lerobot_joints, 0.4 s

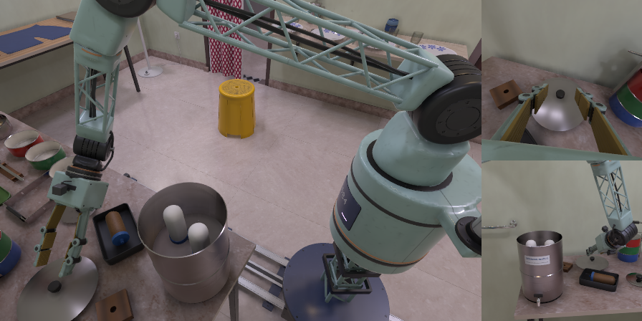R joints 7 68 88 83 51 31, 961 146 101, 26 75 -61, 94 -34 -1, 75. Torso joints 267. Camera 457 473 799, -1 -72 -69, -100 1 0
{"j1.pos": 7.2, "j2.pos": 67.7, "j3.pos": 88.3, "j4.pos": 82.7, "j5.pos": 51.1, "j6.pos": 31.3, "grip.pos": 42, "t1.pos": 267.3}

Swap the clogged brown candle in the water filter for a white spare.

{"j1.pos": 5.1, "j2.pos": 71.2, "j3.pos": 85.5, "j4.pos": 85.1, "j5.pos": 50.2, "j6.pos": 30.5, "grip.pos": 27, "t1.pos": 267.1}
